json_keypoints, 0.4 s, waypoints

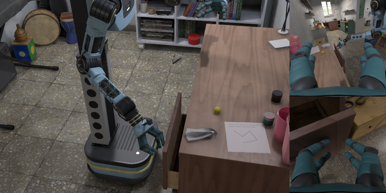R 358 -540 180, 68 -35 -65, -47 -89 -1, 33, tips 19 -24 131, 19 25 131, -19 26 131, -19 -25 131. L 509 58 524, -29 -95 -7, -95 30 -13, 112, tips 19 66 131, 19 -66 131, -19 -66 131, -19 66 131. Camera 595 -1553 1279, -21 76 -62, 97 23 -4
{"right": {"points": [277.2, -497.5, 258.0, 370.7, -515.9, 180.3, 345.9, -563.2, 180.0], "thumb": [18.8, -24.3, 130.7], "index": [18.6, 25.3, 131.0], "middle": [-18.6, 25.5, 130.9], "ring": [-18.6, -25.3, 130.9]}, "left": {"points": [544.1, 172.7, 532.5, 446.9, 77.8, 515.4, 571.4, 38.5, 532.6], "thumb": [18.6, 66.1, 131.0], "index": [18.6, -66.2, 131.0], "middle": [-18.6, -66.2, 131.0], "ring": [-18.6, 66.2, 131.0]}}

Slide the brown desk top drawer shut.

{"right": {"points": [338.0, -496.7, 259.4, 432.5, -513.6, 181.8, 405.6, -564.5, 181.5], "thumb": [18.7, -28.2, 131.7], "index": [18.6, 25.4, 131.0], "middle": [-18.6, 25.9, 130.9], "ring": [-18.6, -25.7, 130.9]}, "left": {"points": [544.4, 172.9, 532.2, 447.2, 78.1, 515.1, 571.7, 38.8, 532.5]}}
